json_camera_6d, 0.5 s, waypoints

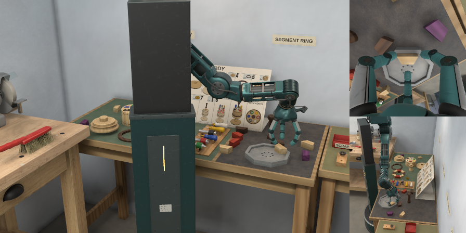R 443 94 1699, 0 94 34, -16 33 -93, 60, tips 0 -37 152, 36 21 152, -32 18 152. Base. Camera 760, -2 -94 -35
{"arm": {"position": [0.443, 0.094, 1.699], "rotation": [0.987, 0.052, -0.152, -0.161, 0.334, -0.929], "gripper": 0.060, "thumb": [0.000, -0.037, 0.152], "index": [0.036, 0.021, 0.152], "middle": [-0.032, 0.018, 0.152]}, "base": [0.000, 0.000, 0.000]}

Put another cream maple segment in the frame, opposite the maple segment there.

{"arm": {"position": [0.453, 0.058, 1.696], "rotation": [0.863, -0.400, -0.310, -0.184, 0.322, -0.929], "gripper": 0.059, "thumb": [0.000, -0.037, 0.152], "index": [0.032, 0.019, 0.152], "middle": [-0.032, 0.019, 0.152]}, "base": [0.000, 0.000, 0.000]}
